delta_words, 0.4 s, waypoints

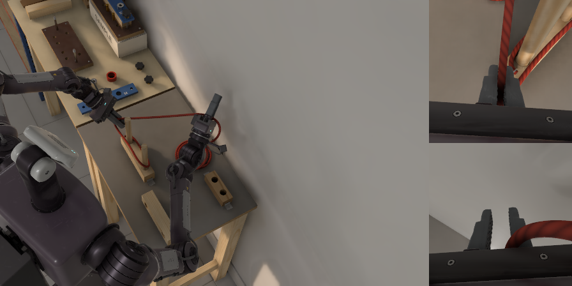R 132 1282 1009, 36 -58 73, 25 81 53, 20. L -203 1576 1090, 70 67 -24, -33 0 -94, 6. Base. Camera 1663, 8 84 54, 100 -10 0

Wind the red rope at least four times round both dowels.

R up 1 tipaway 0 close 1 L right 4 down 16 away 1 tipaway 0 open 10 B500500500
